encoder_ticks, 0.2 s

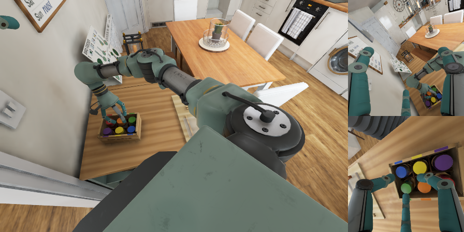R joints 81 18 -97 58 141 -117 78, 530 -149 138, -39 -1 -92, 92 1 -39, 55, tips 0 -35 146, 31 18 146, -31 18 146. L joints 162 21 -125 124 29 -18 -139, 430 -93 659, 58 -77 -25, -81 -59 -6, 142, tips 0 82 147, 71 -41 147, -71 -41 147. Torso joints 486. Base. Head -47 54. Camera 77 -53 682, 40 -43 -81, -73 -68 0
2970,2251,943,2706,3651,721,2937,55,0,-35,146,31,18,146,-31,18,146,3893,2286,624,3454,2378,1842,468,142,0,82,147,71,-41,147,-71,-41,147,486,0,0,2048,1513,2661

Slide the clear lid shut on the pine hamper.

2992,2358,947,2901,3520,824,3008,47,0,-31,146,27,16,146,-27,16,146,3894,2286,623,3454,2378,1843,468,142,0,82,147,71,-41,147,-71,-41,147,486,0,0,2048,1514,2661
